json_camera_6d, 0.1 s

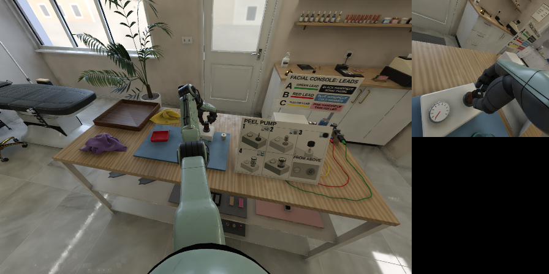R 5 -95 934, -1 74 67, 86 -34 38, 29, tips 19 32 149, 31 80 150, 8 80 150, -14 48 80. Camera 691, 0 -75 -66
{"arm": {"position": [0.005, -0.095, 0.934], "rotation": [-0.510, -0.577, 0.638, 0.860, -0.337, 0.383], "gripper": 0.029, "thumb": [0.019, 0.032, 0.149], "index": [0.031, 0.080, 0.150], "middle": [0.008, 0.080, 0.150], "ring": [-0.014, 0.048, 0.080]}}

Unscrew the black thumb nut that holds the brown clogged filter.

{"arm": {"position": [0.005, -0.095, 0.934], "rotation": [-0.441, -0.592, 0.674, 0.897, -0.293, 0.329], "gripper": 0.020, "thumb": [0.019, 0.037, 0.149], "index": [0.031, 0.076, 0.150], "middle": [0.008, 0.076, 0.150], "ring": [-0.014, 0.048, 0.080]}}
